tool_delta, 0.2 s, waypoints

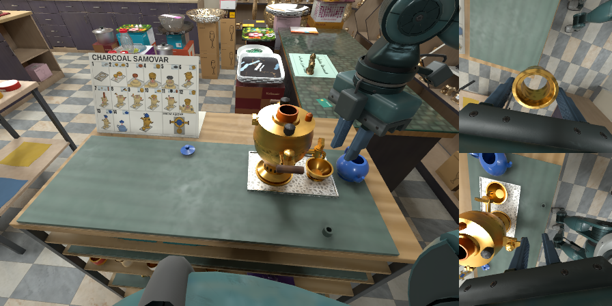R 210 258 281, 1 100 -1, 33 -1 -94, 26. L -477 206 295, -1 100 0, -1 0 -100, 79. Base. Head -13 44. Camera 543, 0 70 72, 100 0 0

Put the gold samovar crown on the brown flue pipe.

R502501501500500500500 L502500499500500500490 B495484465 E501500
